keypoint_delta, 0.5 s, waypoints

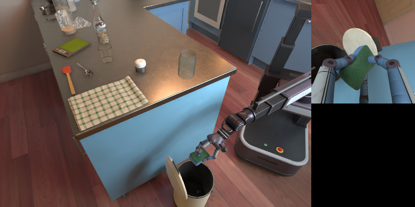R 212 922 530, -70 59 -40, -69 -41 60, 39, tips 0 -29 147, 19 11 145, -26 19 147. Camera 1552, -2 71 71, 100 3 0

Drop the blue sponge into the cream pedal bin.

R500628500490494509510505491t500505498i501501500m505493498
